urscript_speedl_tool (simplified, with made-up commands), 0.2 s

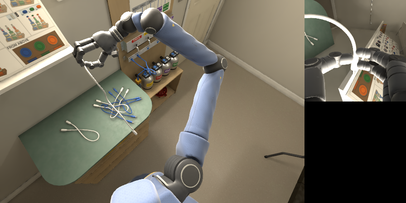R -274 500 446, -77 42 -48, -36 -91 -23, 5, tips 0 -16 158, 15 10 160, -15 14 160. Base. Camera 1950, 4 88 48, 100 -5 0

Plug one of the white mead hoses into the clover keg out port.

speedl(in_tool([-0.002, 0.015, -0.035, 0.00, 0.00, 0.00]), a=5)
rq_move(255)
set_thumb([0.000, 0.000, 0.000])
set_index([0.000, 0.000, 0.000])
set_middle([0.000, 0.000, 0.000])
set_base([0.000, 0.000, 0.00])
